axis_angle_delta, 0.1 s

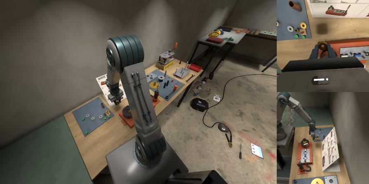R 473 5 137, 0 0 -100, 19 -98 0, 29. Base. Camera -9 107 765, 57 -36 -73, -54 -84 0

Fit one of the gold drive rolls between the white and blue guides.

position: -2.7 -4.9 0.8; rotation: -0.68 0.72 -0.15 0.2; gripper: 1.5
base: 0.0 0.0 0.0
